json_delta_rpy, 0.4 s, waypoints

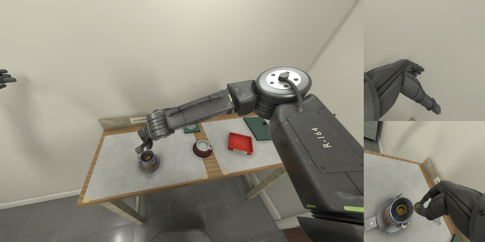R 435 128 100, 1 0 -100, 71 71 0, 4, tips 13 27 104, 14 50 105, 6 38 53, -8 36 48, -19 34 44. L 500 502 366, 79 -58 -22, -58 -81 3, 81, tips 13 10 103, 18 -89 104, 3 -90 105, -11 -90 102, -24 -88 86. Base. Camera 135 0 518, 72 -3 -69, -3 -100 0

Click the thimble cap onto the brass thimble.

{"right": {"position": {"x": -29.8, "y": 6.8, "z": -11.8}, "rotation": {"roll": 0.0, "pitch": 0.5, "yaw": 0.0}, "grip": 0.00, "thumb": {"thumb_x": 2.0, "thumb_y": 21.7, "thumb_z": -8.9}, "index": {"index_x": 2.8, "index_y": -21.0, "index_z": -10.2}, "middle": {"middle_x": -0.1, "middle_y": 0.2, "middle_z": 0.5}, "ring": {"ring_x": -0.1, "ring_y": 0.1, "ring_z": -0.1}, "little": {"little_x": 0.3, "little_y": 0.0, "little_z": 0.6}}, "left": {"position": {"x": 0.0, "y": 0.2, "z": -0.1}, "rotation": {"roll": 0.0, "pitch": 0.1, "yaw": 0.0}}}
